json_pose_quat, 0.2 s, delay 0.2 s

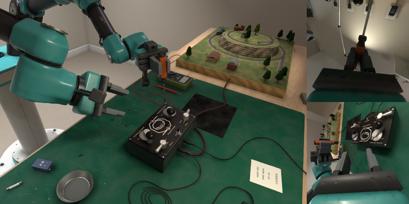R 927 -160 149, 56 66 -50, 25 -71 -66, 44. L 963 2 193, 83 -55 4, 55 83 8, 17. Camera 1196 -489 465, -37 71 -60, 87 49 4
{"right": {"position": [0.927, -0.160, 0.149], "rotation": [0.382, -0.866, -0.002, -0.323], "gripper": 0.044}, "left": {"position": [0.963, 0.002, 0.193], "rotation": [0.696, 0.225, 0.657, -0.181], "gripper": 0.017}}

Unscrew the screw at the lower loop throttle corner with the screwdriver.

{"right": {"rotation": [0.383, -0.865, -0.002, -0.323]}, "left": {"position": [0.962, 0.001, 0.193], "rotation": [0.657, 0.357, 0.605, -0.273], "gripper": 0.000}}
